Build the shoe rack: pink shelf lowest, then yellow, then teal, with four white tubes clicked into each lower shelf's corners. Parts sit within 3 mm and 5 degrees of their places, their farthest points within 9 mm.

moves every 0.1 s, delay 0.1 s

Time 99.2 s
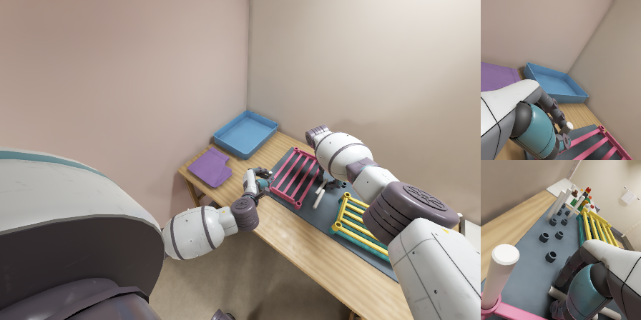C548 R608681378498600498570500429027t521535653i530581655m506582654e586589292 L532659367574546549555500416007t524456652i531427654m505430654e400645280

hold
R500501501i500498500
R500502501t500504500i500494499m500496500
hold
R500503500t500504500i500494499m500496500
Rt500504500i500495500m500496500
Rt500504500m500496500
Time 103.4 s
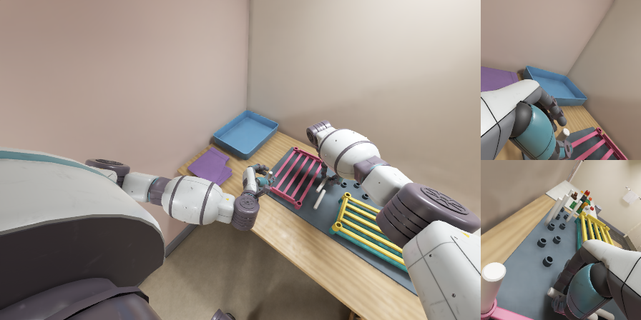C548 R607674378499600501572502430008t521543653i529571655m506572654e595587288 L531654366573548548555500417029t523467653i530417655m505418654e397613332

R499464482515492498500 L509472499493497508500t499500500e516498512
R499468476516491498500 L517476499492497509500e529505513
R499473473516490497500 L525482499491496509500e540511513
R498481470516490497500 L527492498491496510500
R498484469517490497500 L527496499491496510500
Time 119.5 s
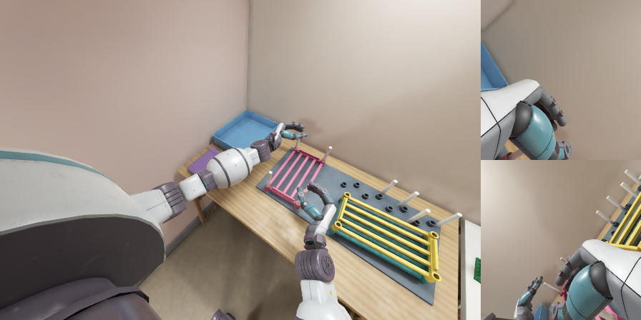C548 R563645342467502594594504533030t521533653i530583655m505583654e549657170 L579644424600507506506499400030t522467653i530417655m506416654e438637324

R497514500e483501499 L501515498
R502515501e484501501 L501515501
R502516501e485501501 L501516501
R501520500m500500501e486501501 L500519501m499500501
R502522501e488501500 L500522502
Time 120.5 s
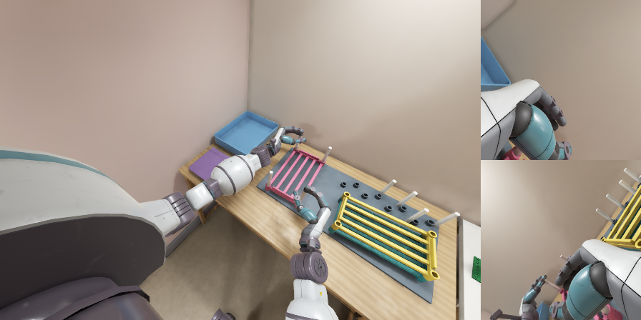C548 R563650344467500594594500533031t521533654i530583655m510584655e538658174 L580649426600505506506503400030t522467653i530417655m509416655e446642320

R504513504497501503500 L502514503497500501500m495502500
R502505502499501501500m493499499 L501505500499500501500m494502500
R501502500499500501500m493499499 L501501500499500500500
R501502500 L502500501
R502500500498500502500m496498499 L503497501497500502500m497504499
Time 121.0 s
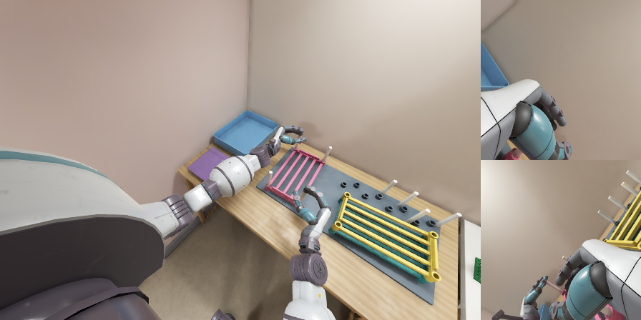C548 R562648341466500594594498534031t521533654i530583655m504584655e536657170 L579647423600505507507505400030t522467653i530417655m505415655e444643316

R502498499m497498499 L502493500497500506500
R502492497 L500488499496500509500
R502485496m500498500e529497493 L499483498496501511500m500503499
R507480493498501501500t500503499i500499500m503499500e535496493 L501483491497503513500i500502499m502501500
R515484491497502501500t500502500i500498500m503499501e537494492 L504491481499508515500t500499500i500501499m503500500
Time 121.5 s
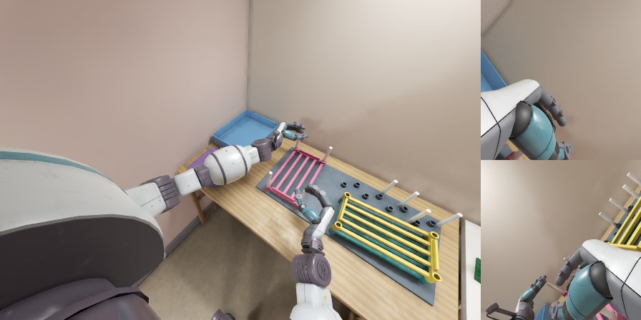C548 R563642340467501595595500533029t521533653i530583655m503582654e546657168 L579641421598519506506501400028t522467653i530418655m503419654e429626334

R524491489497502501500t500501500m503500501e535493490 L508498471501512516500
R530497488498502500500e531493488 L511499467502515516500
R531502487497503501500m501500500e528493488 L513501463502515516500
R528503487494505501500 L513500462502515516500
R528503488492507501500 L514501459502515516500
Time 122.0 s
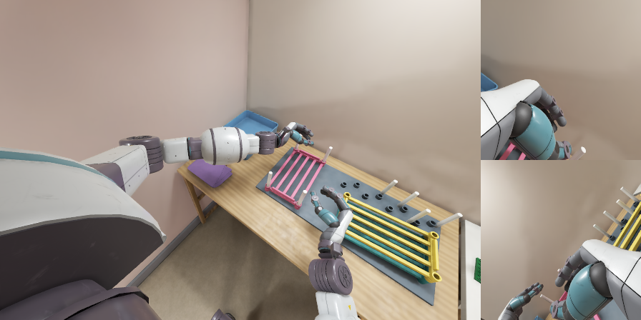C548 R575639334471505596596502528027t521534653i530581655m506582655e559654163 L583641406590542489486503401027t522466653i530418654m506419654e422605351

R529504488491508501500 L514502457501516516500
R531505487492507501500e522492492 L514504458502516514500
R531505487493506501500e523490491 L513503465505517512500
R532506487494505500500e522490491 L511504472507517510500
R532505487495505500500e520491491 L510501479508518507500
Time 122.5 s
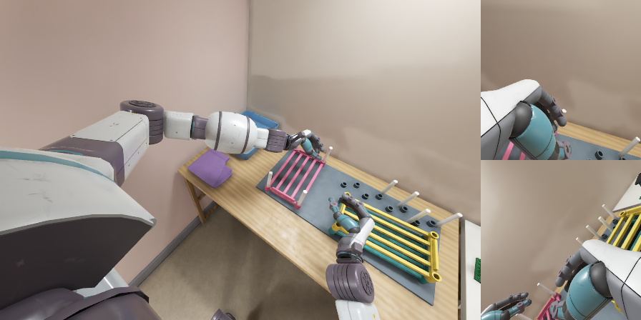C548 R591641328483517597598507517027t521534653i530581655m506582655e571650159 L588643386573562471461503408027t522466653i530418654m506419654e427583364

R532507487495505501500 L508503481509518506500
R532506487494505501500 L508502483510519505500
R532505487494505500500e519489492 L508501483510519504500
R532506487494504500500e519488492 L508503483509518504500
R532507487495505501500e518489492 L508504482509518505500
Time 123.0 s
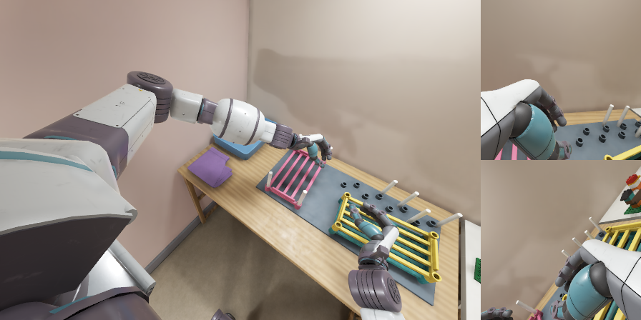C548 R607644322491525596599508508027t521534653i530581655m506582655e580645155 L591645377557573463435513425027t522466653i530418654m506419654e436567371

R532506487495505501500 L509504480510518505500
R532506487495505501500 L508504481510518505500
R532505487495504500500e518489493 L508505480509517504500
R532505487495505500500e519488494 L508504480509517504500
R532505487494505500500e518488494 L507506478510518505500
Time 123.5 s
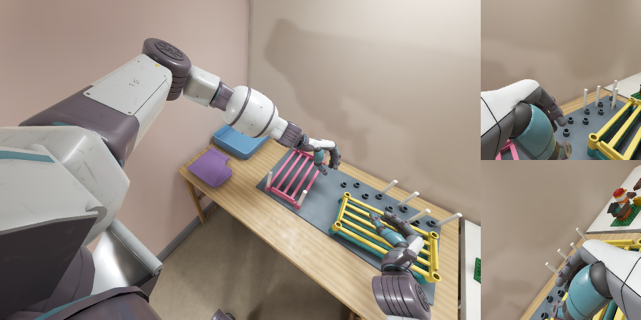C548 R626647314498534594600510498027t521534653i530581655m506582655e591638150 L594648366538584462413518454027t522466653i530418654m506419654e454547374

R532504488494505501500e516489496 L509504478510518505500
R532505487494505501500e516488495 L508506478510518505500
R532507487495505501500e515489495 L508508477509517505500
R532505487495504500500 L508506477510517505500
R532505487494505500500 L508506476510517505500
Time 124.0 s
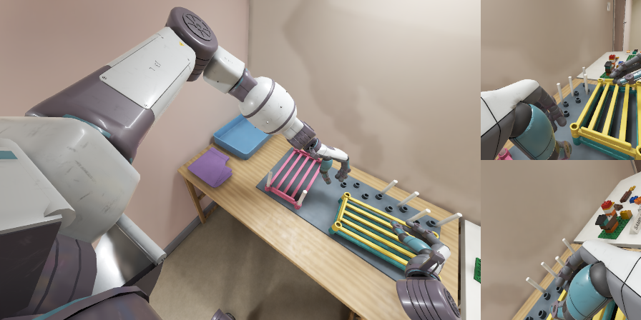C548 R640649309505541591599511490027t521534653i530581655m506582655e597634149 L597650357522592467403517482027t522466653i530418654m506419654e469536373

R532505487494506500500e515490499 L508506476510518504500
R531505488493506501500e515490502 L508506477510518504500
R530505489492507501500e514492504 L507507476509517505500
R529504490492507501500e512494507 L508505477510517505500
R527507489492507501500e511495507 L508507476510517505500
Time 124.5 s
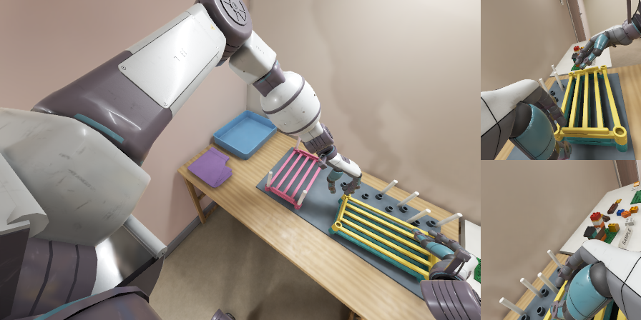C548 R657651302514551585597510479027t521534653i530581655m506582655e605629149 L600653346507598479402510514027t522466653i530418654m506419654e489525368

R528507489494506501500e510494504 L508507476510517505500
R529508489496504500500e509492500 L508506476510517504500
R528512489497502500500 L507507476510517504500e535488479
R523514490498501500500 L506507476509517505500e531493481
R516513493498501500500 L505505480508515504500e526494483
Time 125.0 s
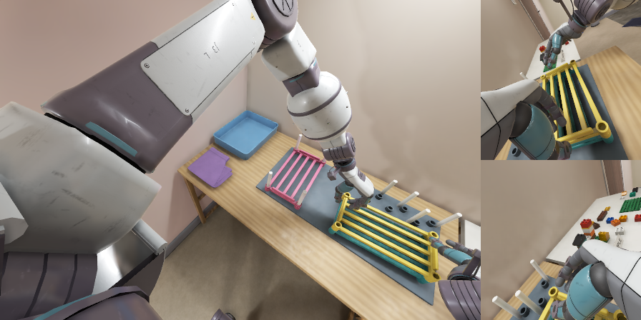C548 R671656297519558579595509471027t521534653i530581655m506582655e609626150 L603657335497600497410498544027t522466653i530418654m506419654e509517358

R508511496 L504504485506511503500e520496487
R503507499499501500500 L502503490504507502500e512498492
R500504500 L501502495
hold
hold
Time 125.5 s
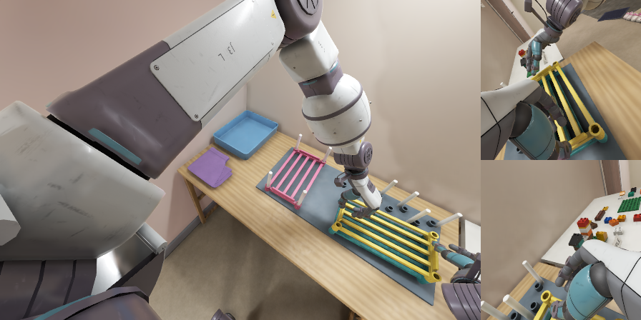C548 R674660295520559578595508470027t521534653i530581655m506582655e610625150 L604658329493600506417491556027t522466653i530418654m506419654e517515352

hold
R500504500 L499503501500500497500
R499508501 L498506502500500493500
R498513502 L495511503500500490500
R498513503 L494512504500500487500
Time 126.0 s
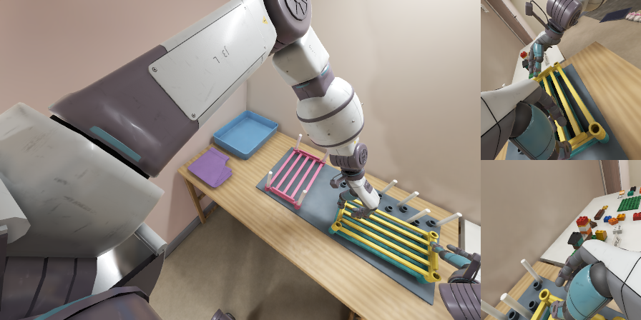C548 R674663295520559578595508470027t521534653i530581655m506582655e608627150 L604661330500600505417497556027t522466653i530418654m506419654e511520357

R498513502 L494513504500500488500
R499512500t500502500i500498500m500498500 L495513503500500490500m500501500
R500509500t500506500i500495500m500494500 L498512502500500494500t500496500i500503500m500505500
R501508499i500495500 L499513500
Rt500505500i500495500m500494500 L500509500t500496500i500503500m500505500
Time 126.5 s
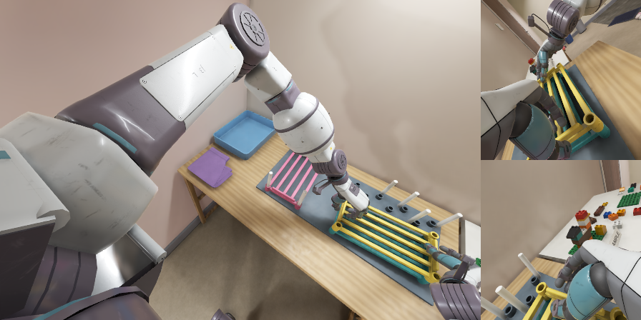C548 R674668296520559578595508470020t521538653i530578655m506578655e606629151 L603666331514599505417509556023t522464653i530420654m506421654e499533365

Rt500505500i500495500m500494500 Lt500497500i500503500m500505500
Rt500505500i500495500m500494500 Lt500497500i500503500m500505500
R499501500t500505500i500495500m500494500 L500500500t499497500i500503500m500505500
Rt500501500i500494500m500499500 Lt499497500i500503500m500505500
R500501500t500506498i500496499m500497498 Lt500497500i500503500m501500500
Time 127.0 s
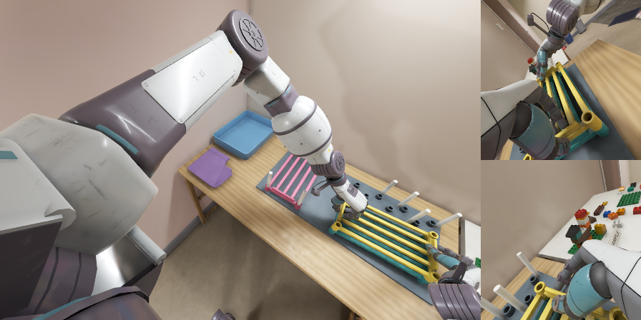C548 R674669296520559578595508470008t522542654i530571655m506571656e606629151 L603668331514599505417509556011t521459653i530425654m506430655e498536365

Rt501518494i499491496m500494497 Lt500496500i500504500m500499500
Rt503528489i499485493m500491496 Lt500496500i500504500m500498500
Rt503530487i499483492m501490495 Lt500502500i500504500
Rt503530488 Li500504500
Ri500483493 Lt500495499i500502499m500502499
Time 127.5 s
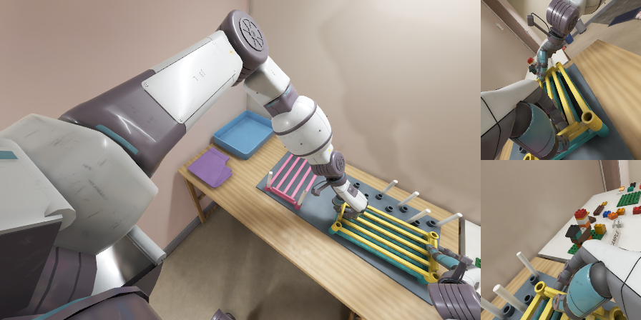C548 R674669296520559578595508469005t522545653i529570654m506570654e606630152 L603668331514599505417509556008t521457653i530429655m506428655e498536365

R500496500e505496499 L500496500t502483495i499508496m500506497
R500489500e507494498 L500489500t503473490i499515493m500509496
R499477502500500500500e509492499 L499477502t503473489i499517493m501509496
R497465505e511491501 L497466505m501509496
R491459512e512493507 L491460512
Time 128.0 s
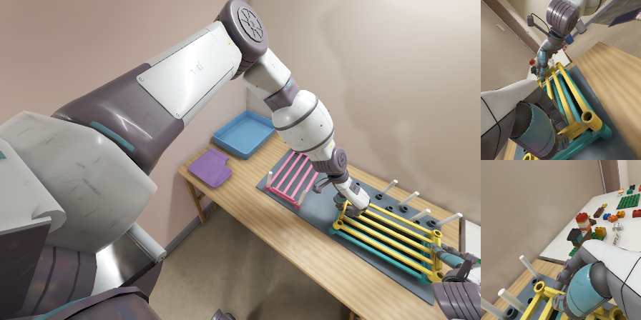C548 R673661296521559578595508469005t522545653i531570654m506570654e608627151 L602660332514599506418509556003t521453652i529430654m506430654e496528365

R484460521e510499516 L484460521
R483468529500496500500e510501522 L479467521500497500500t503475490
R488476535500491500500e515497521 L477477514500491500500
R494485537500486500500e520490518 L479487501499486500500
R498490537500483501500e522486516 L482491494499484500500
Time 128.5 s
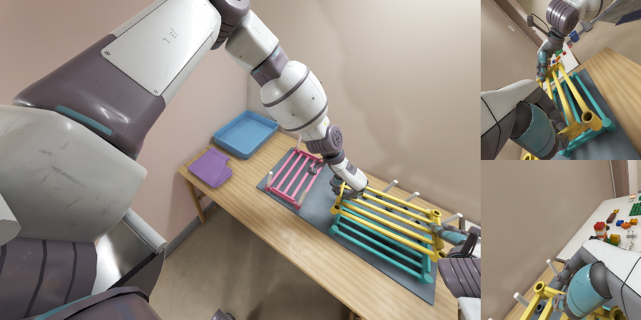C549 R667647310513560579597508478005t522545653i531570654m506570654e615626161 L593646338514599507412509547003t521453652i529431654m506430654e486513366

R498491537501481501500e522484517 L484491491500483500500
R495493539501481500500e522485519 L483492492500483501500
R492494542501482500500e521486523 L483493494500483501500
R489493545500482500500e521486528 L483493497500482500500
R486492547500481500500e519486532 L483493498500482500500
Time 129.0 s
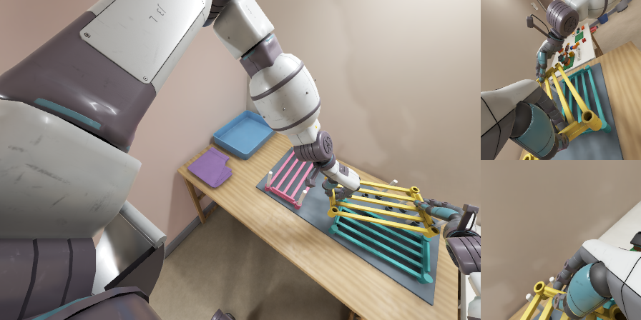C548 R663643332489560579599508508004t522546653i531570654m506571654e625619173 L584642336511599510402509519003t521453652i529431654m506430654e484503364

R482493549500481500500e518487535 L482495500500483500500e493492499
R480493551501482500500e516487539 L483494503501483500500e489497502
R478493552501482501500e515486543 L483494505501482500500e484502505
R476493553501482501500e514485545 L484493506500482500500e483506506
R474493553500482500500e513484548 L486494505500483500500e481510508
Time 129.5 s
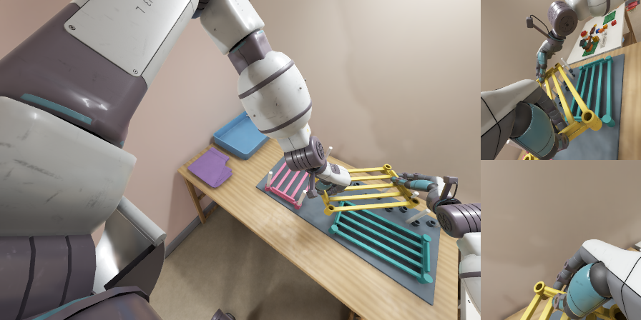C548 R654640354467559573593508535005t522546653i531570654m506571654e632615189 L576639337508599513401509491003t521453652i529431654m506430654e479502365

R473494552500482500500e511482549 L488495505500483500500e482514508
R472493551501482500500e508480550 L489494505500483500500e483516508
R473494548501482500500 L492495504500483500500e485519508
R473496545500482500500 L495496502500483500500e489524508
R474496542500482500500 L498497500500482500500e496526507
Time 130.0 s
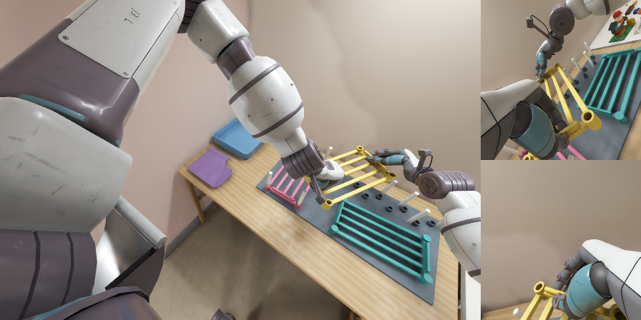C548 R638638381444560558576508564004t522545653i531570654m506570654e637604218 L570637339503599514409508459003t521453652i529430654m506430654e470511370

R475496540500483500500 L501496499501482500500e500527506
R475498537500483500500 L503497497501483500500e504529505
R474497535500483500500 L505498497500483500500e507531504
R473498534500483500500 L504499499500484500500e509526502
R471498536500485500500 L502499505500485500500
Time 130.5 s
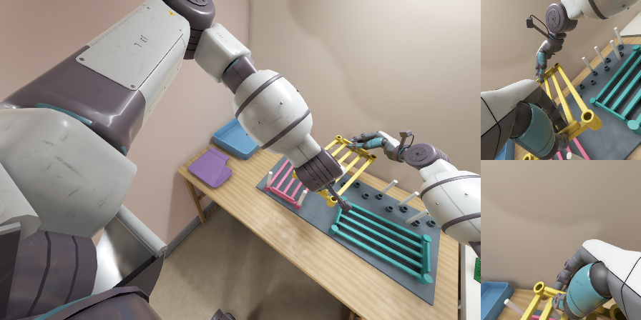C548 R625636397431560541556509582004t522545653i531570654m506570654e632599237 L571635339498599515424508436003t522453652i529430654m506430654e470522372

R471498537501487500500 L498500512500487500500
R470503536500490500500 L492504517500490500500
R475508530500492500500 L491508515500493500500
R483508521500494499500 L497509508500494500500e503506500
R493507510500496499500 L501508500500496500500e509504499
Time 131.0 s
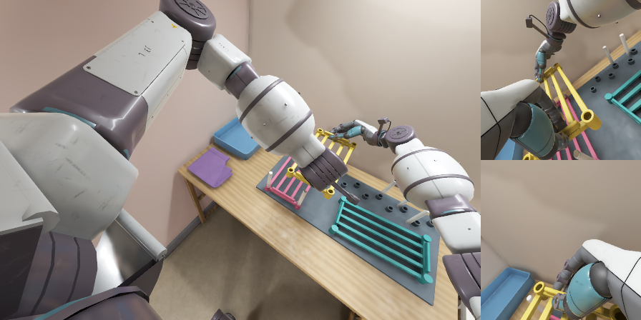C549 R610638414424559526537508592004t522545653i531570654m506570654e616597264 L570637346496599514438508422003t522453652i529430654m506430654e471529372

R500504502
R503501499
hold
L499500498
R500501501 L498501499
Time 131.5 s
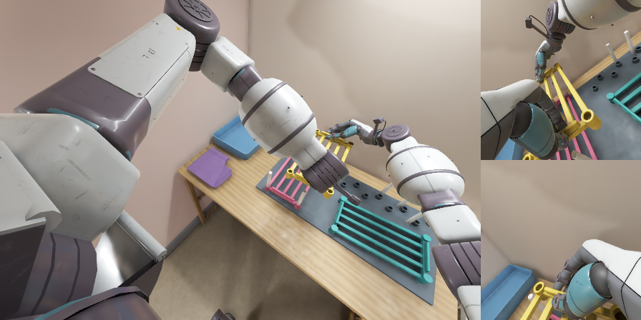C548 R609639414424560524536508593004t522545653i531570654m506570654e614597267 L570638346495599514440509421003t522452652i529430654m506430654e472529373

R494501504500501501500 L491502503t502476490
R485502508 L482502507500501500500
R474503512500502500500 L471503512500502500500
R469504515 L465503514e451512505
R472504513500502500500 L467504513500502500500e452514504
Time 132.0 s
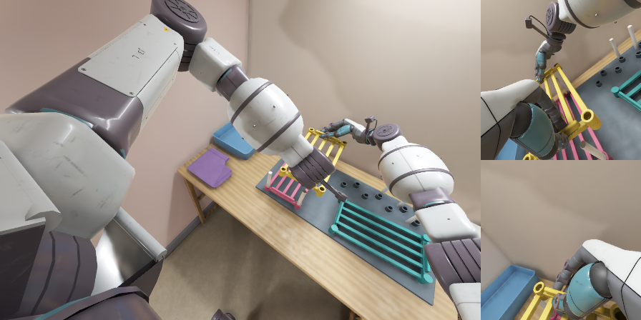C548 R600641419424560526538508592004t522545653i531570654m506570654e611598269 L560639351495599515439509422003t521452652i529430654m506430654e459531374

R481505509 L475505510500502500500e464509502
R491507505 L486507505e481503501
R498508502 L494507502
R501510500500501500500 L498509500
R501511500 L498511499e494515501
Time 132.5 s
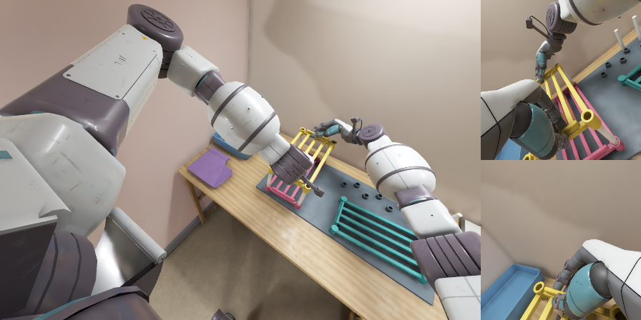C548 R594644421424559527539508592004t522545653i531570654m506570654e608600271 L553642354495599515438509422003t521453652i529430654m506429654e449534374

R500511500 L499513499e494521500
R501512500 L499514499e494521500
R502507500 L500509499
R502505500
hold
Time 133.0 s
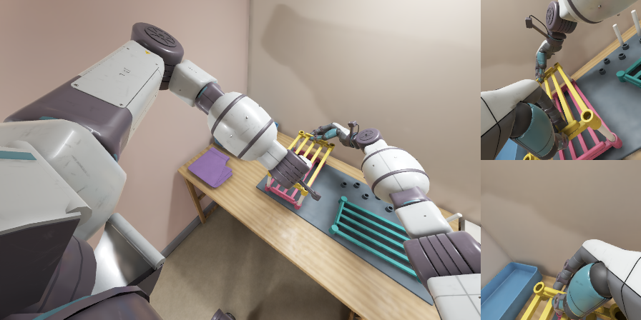C548 R594649422424560527539508592004t522545653i531570654m506570654e606601271 L553647354495599515438509422003t521452652i529430654m506429654e448542375

R501502500
hold
Rt501515495i499491496m500495498 Lt500488496i500509497m500505498
R501501500t500499500i500499500m500499500 L501501499t499500500i500501500m500501500
Ri500501500m500501500 L501500499500500500500t500501500i500499500m500499500
R500500500
Rt500501500i500501500m500501500 Lt500500499i500499500m500499500
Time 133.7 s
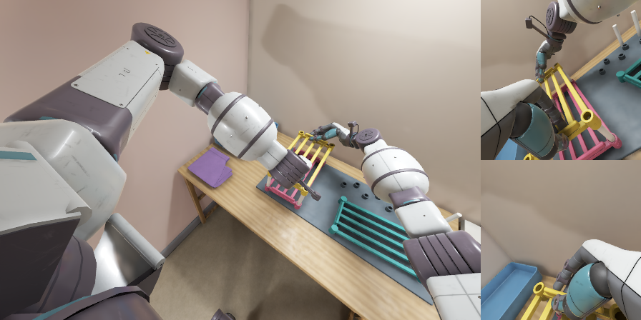C548 R594649422424560527539508592008t523543654i531571655m506571655e606601272 L553647354495599515438509422006t521454653i529428654m506428654e448542375

R500499500t500500499i500501500m500502500 L500499500t500501500m500499500
R501493500t500496500i500505500m500506500 L500493499t500505500i500495500m500495500
R504483499t499492500i500509500m500509500 L501484499t500510501i500490500m500490500
R508472493500503500500t499491500i499509500m500509500e524492485 L507477499500499498500t500510501i500490500e501488500
R513465484500508500500t499495500i499506500 L517477499499497495500i501495500m500495500e506491500
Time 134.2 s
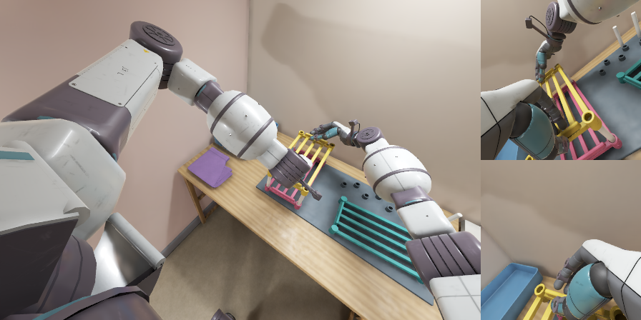C548 R595646421424560527539508592018t522539653i531576654m506577654e607601270 L553644353496599515438509422017t521459653i529423654m506422654e447541374

R518469473499512501500t499500500i499501500m499500500 L527484498498495492500t500502500i501500500m500500501e511500501
R522479465499514501500t500499500i500502500m500501500 L533491500497494490500t501502500i501500500m500499500e514509500
R524493460499516501500m500501500 L530500501497493488500i500499500e512516500
R524500458499518500500m500502500e528510446 L525503502496492485500e505521500
R526502456499519500500e519517446 L522503501496491483500t500501500e501524499
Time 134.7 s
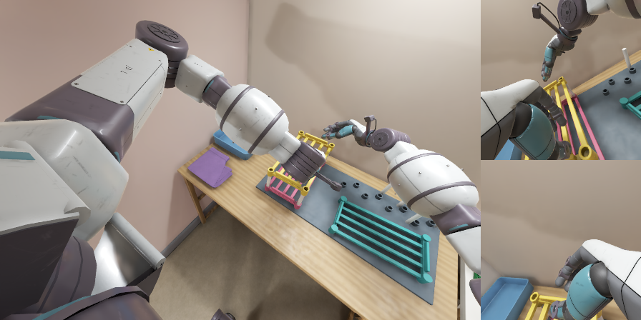C548 R605634407433560544560509579029t521533653i530583654m506583655e629599245 L567638354510599511448515416029t522466653i530417654m506417654e452544375

R528505453499519500500e512521445 L522504501496491483500e502526499
R532506450499518500500e508520445 L526504500497491483500e507527498
R533509449499517501500e505520446 L530507500496491484500e512529497
R534511449499516501500e502519448 L534508500496491484500e517531496
R534511450499516500500e500516450 L537509501496491484500e520532494
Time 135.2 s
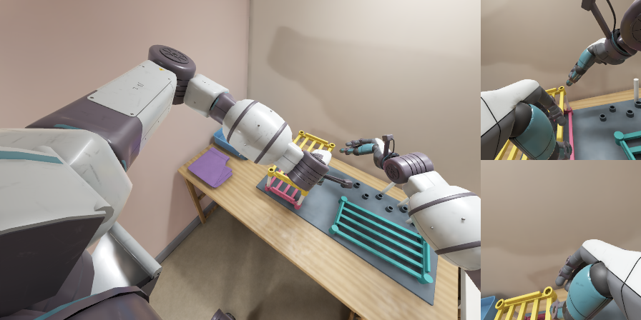C548 R620635386449561560581509559030t521533653i530583654m506583655e634607222 L580639354534594508465520409030t522467653i530417654m506417654e455554374

R533510450499517500500e498514451 L538508500497491483500e523532492
R533509450500517500500e496513452 L539508500497491483500e525533491
R533512449501517499500e493514452 L539510499496491483500e526534489
R533512449503517499500e490515451 L540510500496490483500e527535487
R533512449505517498500e486515452 L540509500496490483500e528534485
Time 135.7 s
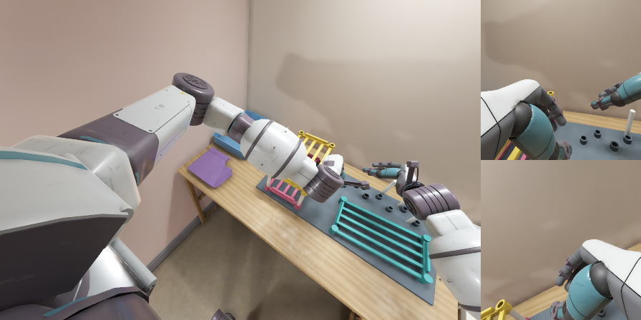C548 R637640360469561573594508533030t521533653i530583654m506583655e632614197 L600643353557582508485520403030t522467653i530417654m506417654e466570370

R533512449506517498500e483515453 L540510499497491483500e527538482
R533512449506518498500e481514456 L540509499497491483500e522549476
R533512450506518499500e480514459 L540510499496491484500e519560469
R533513450506518499500e478514462 L540511499496490484500e518565462
R534513450505518498500e477513464 L540510500497490483500e521563456
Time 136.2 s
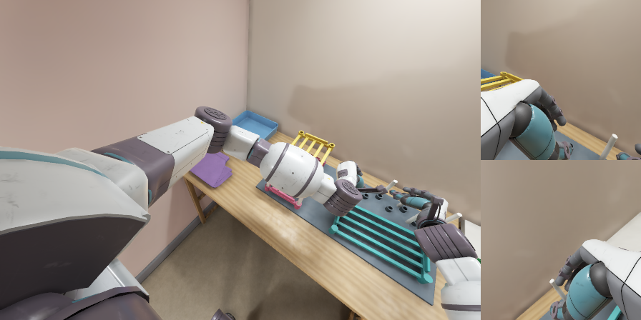C548 R653644336494554584600503506030t521533653i530583654m506583655e625620174 L621647353576564513506513401030t522467653i530417654m506417654e478591360

R534513449505518498500e476512467 L540510499497490483500e523558452
R533514450505518498500e475512470 L539510499497491483500e526553448
R529513456505516498500e477512476 L534510498497492486500e524545450
R523510467504512499500e482509484 L525507499498493489500e520535458
R515507480502508499500e488507491 L515504500499495493500e513522471
